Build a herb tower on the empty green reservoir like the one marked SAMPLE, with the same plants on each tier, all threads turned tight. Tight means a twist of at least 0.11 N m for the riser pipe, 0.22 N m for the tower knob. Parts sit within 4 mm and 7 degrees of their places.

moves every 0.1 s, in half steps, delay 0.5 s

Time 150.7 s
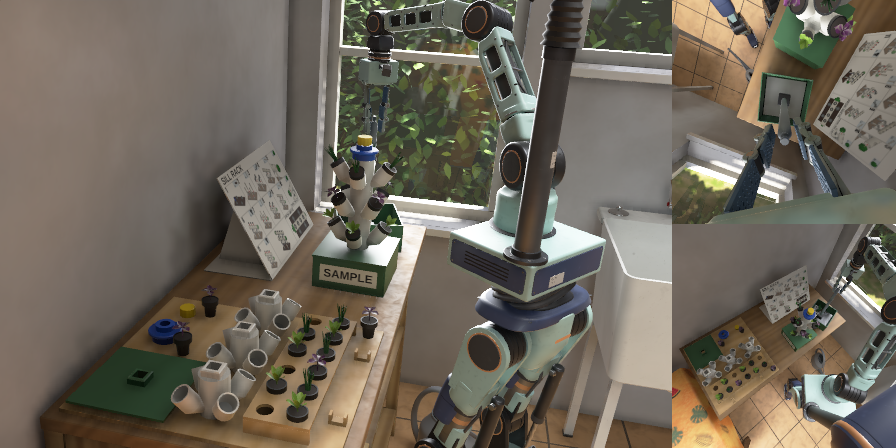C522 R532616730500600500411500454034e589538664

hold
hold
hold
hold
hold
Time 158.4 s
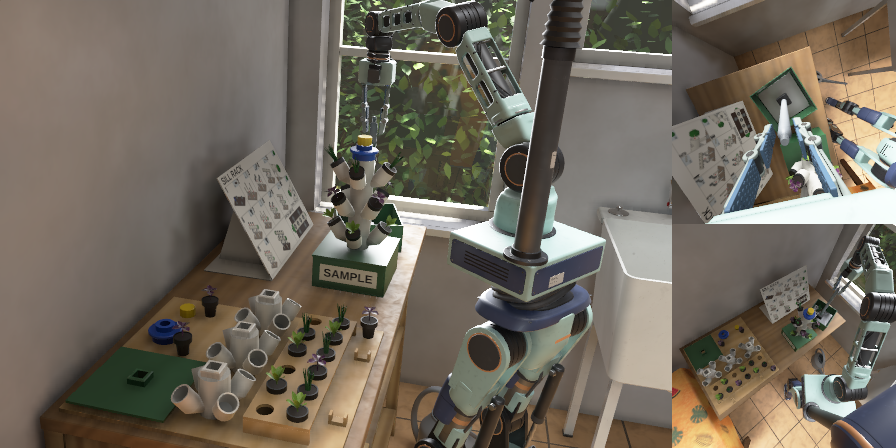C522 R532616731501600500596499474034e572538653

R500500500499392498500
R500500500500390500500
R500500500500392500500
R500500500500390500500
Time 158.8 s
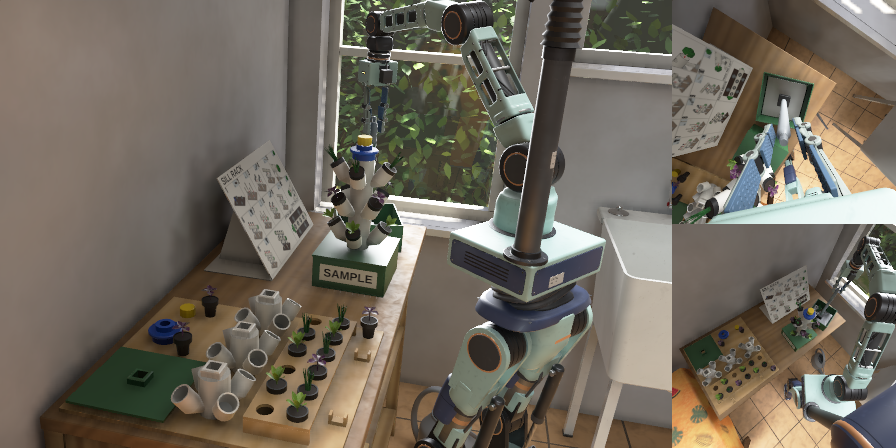C522 R532617731500600500579500561034e575538655

R498500501500392500500
R500500500500390500500
R500500500500390500500
R500500500500392500500
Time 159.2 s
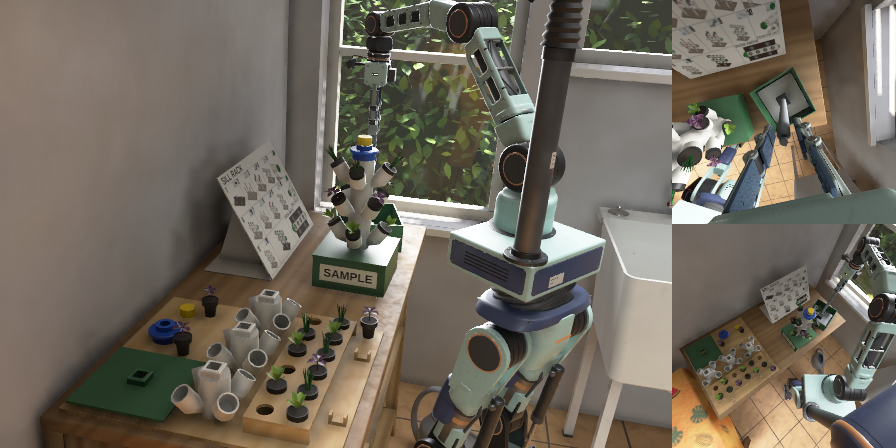C522 R532616730500600500508500600034e579538657

R500500500500392500500
R500500500500392500500
R500500500500390500500
R500500500500390500500
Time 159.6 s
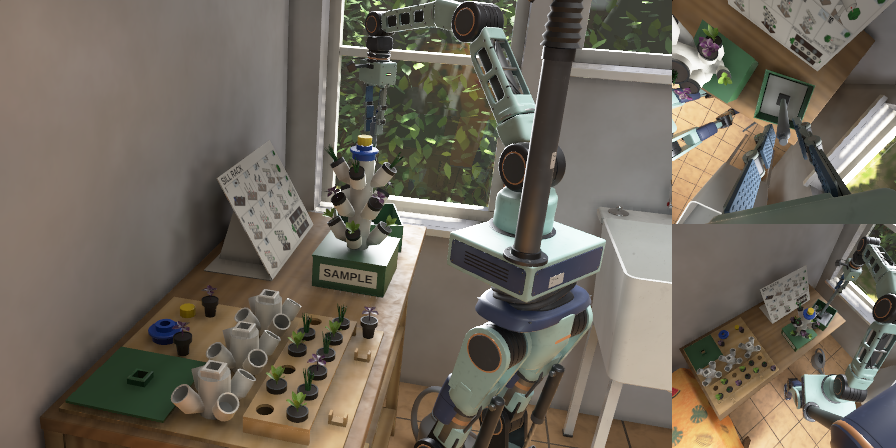C522 R532616731500600500441500580034e582538659

R500500500500416500500
R500500500500460500500
hold
hold
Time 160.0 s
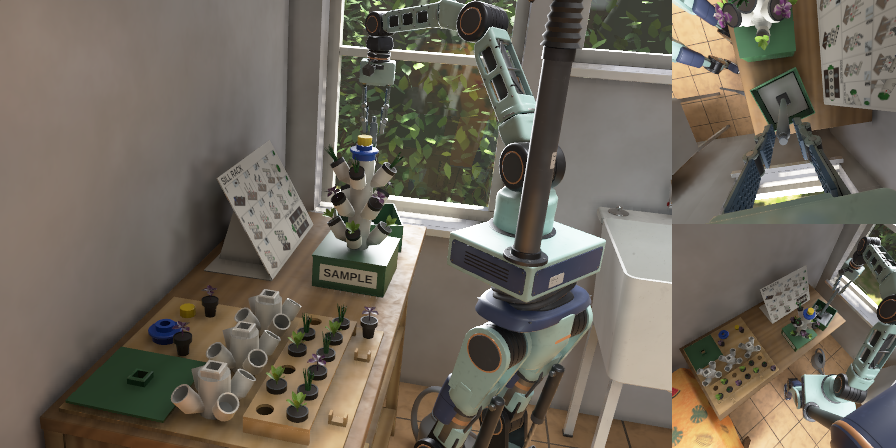C522 R532616731500600500400500501034e586538662

hold
R500500500500500500500
hold
hold
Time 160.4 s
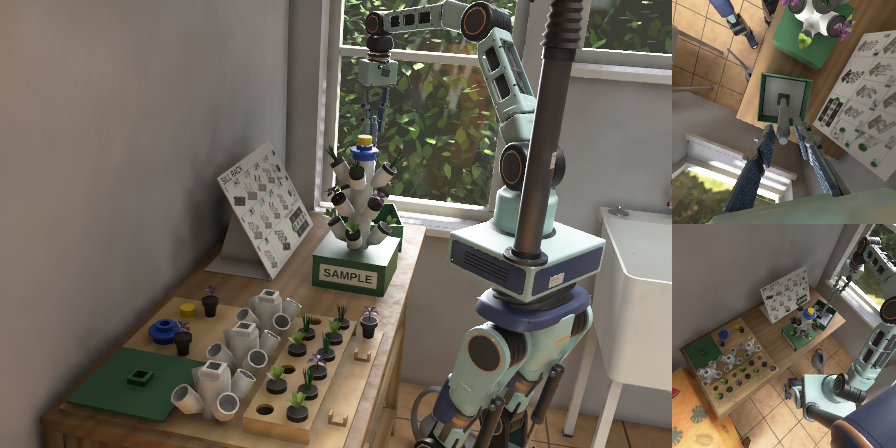C522 R532616731500600500411500454034e588539664

R500500500500500500480
hold
hold
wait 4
R500500500500500500490
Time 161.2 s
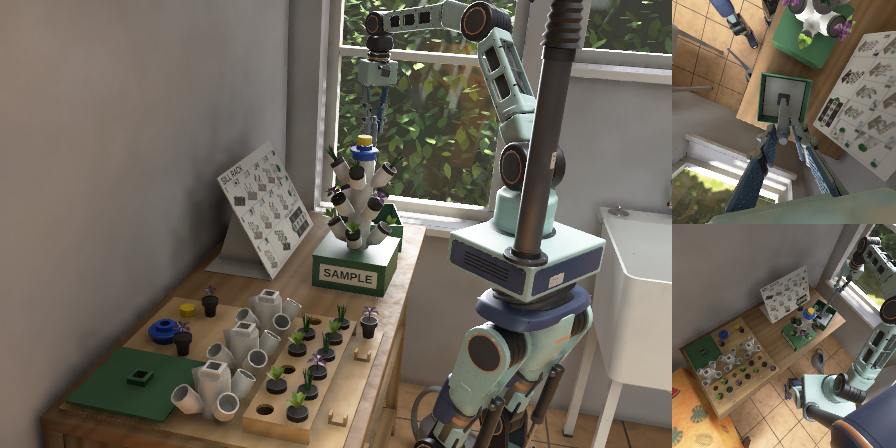C522 R532616731500600500411500454021e588539664

hold
hold
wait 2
R500500500500546500500
R500500500500592500500
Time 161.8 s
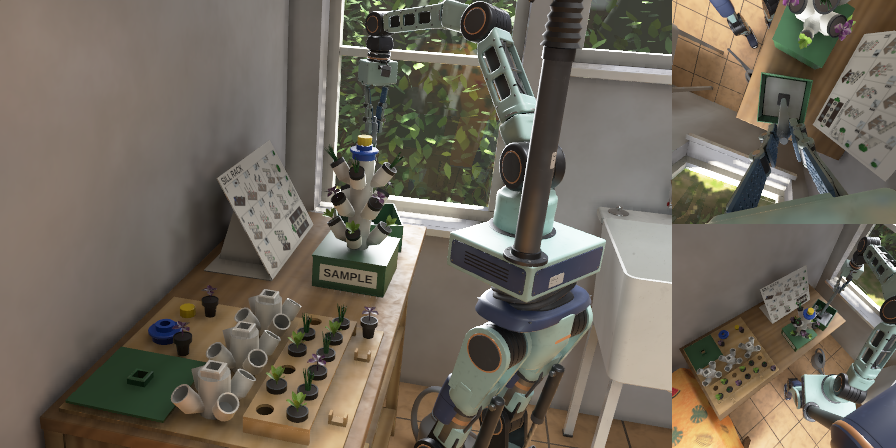C522 R532616731500600500411500454020e588539664

R499500498500608500500
R499500498500608500500
R500500500500608500500
R498500501500610500500
R497500499500610500500
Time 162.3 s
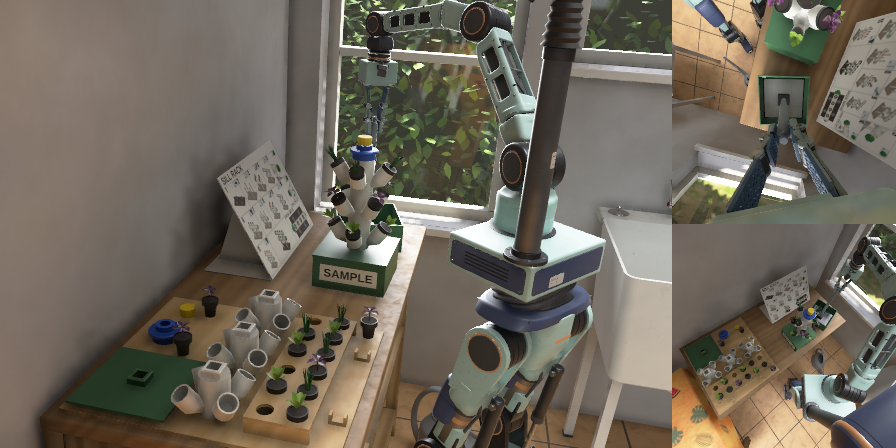C522 R532616731500600500403500476020e588539664

R497500499500610500500
R498500501500610500500
R498500501500610500500
R498500501500610500500
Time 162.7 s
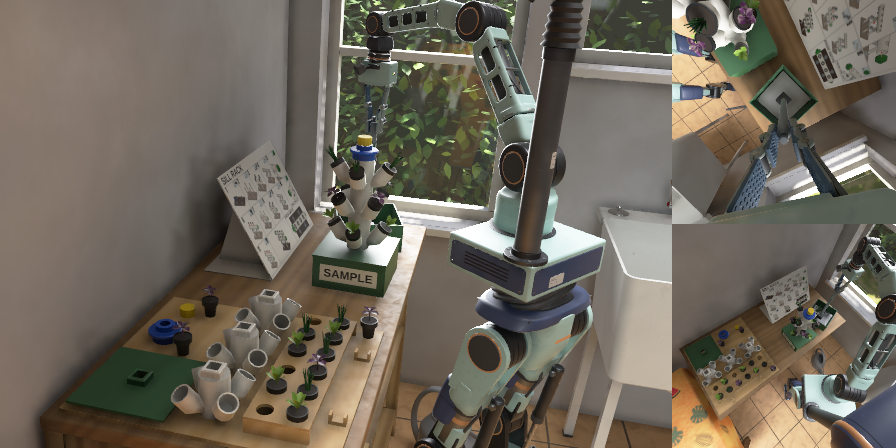C522 R532617731500600500416500554020e584538661

R498500501500610500500
R498500501500608500500
R498500501500608500500
R498500501500608500500
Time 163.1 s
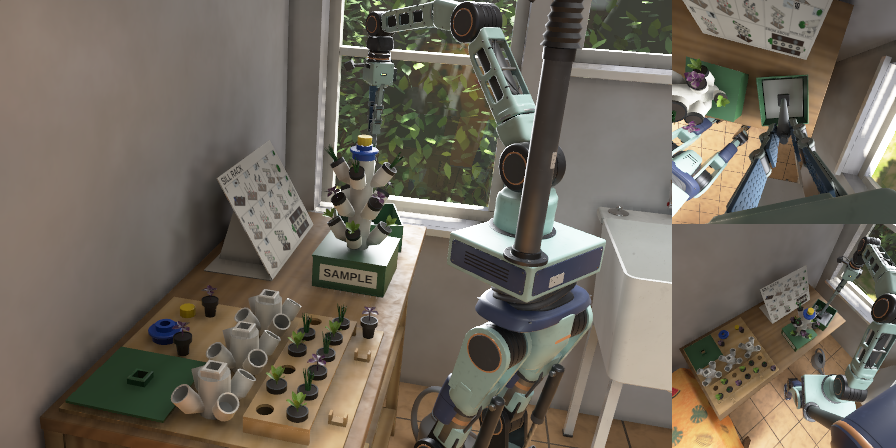C522 R532617730500600500473500596020e581538659

R499500503500610500500
R499500503500612500500
R499500503500610500500e477504489
R499500503501608502500
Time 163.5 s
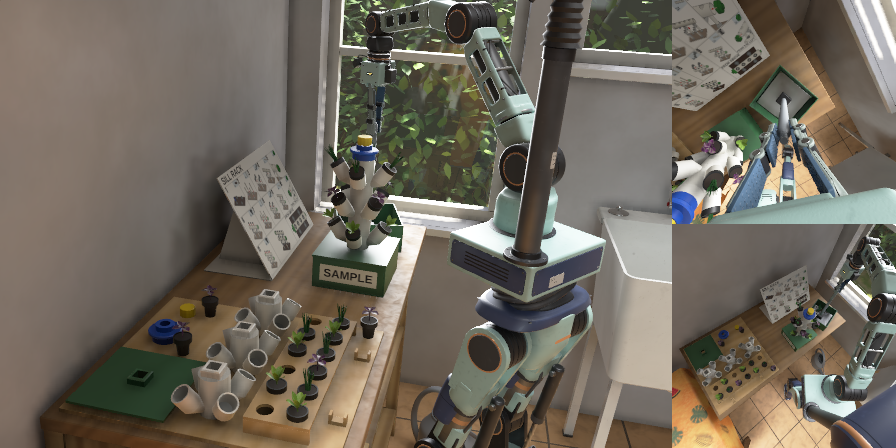C522 R532617730501600500561500579020e578538656

R499500503500604500500
R501500502500578500500
R501500502502554499500
R501500502502540499500
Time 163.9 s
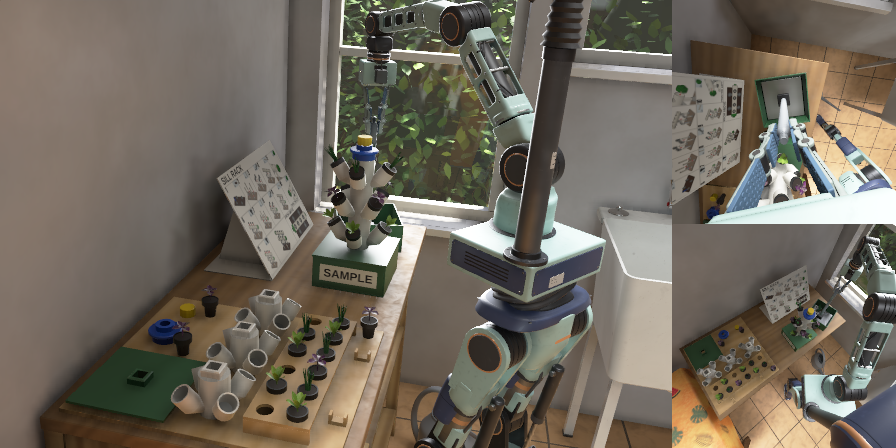C522 R532617730501600499600499509020e574538655

R501500502502536499500
R502500504500534500500
R501500502500540500500
R501500502502566499500
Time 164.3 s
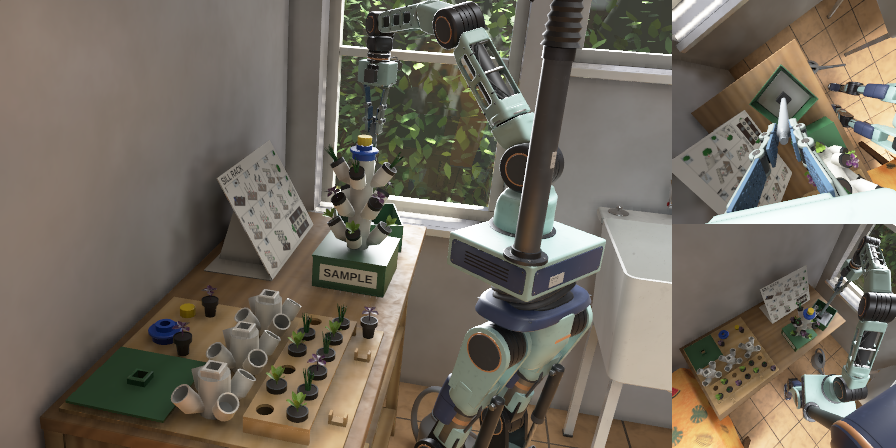C522 R532617730500600499584499446020e570539653

R501500502502594499500
R501500502502608499500
R501500502502608499500
R501500502502608499500
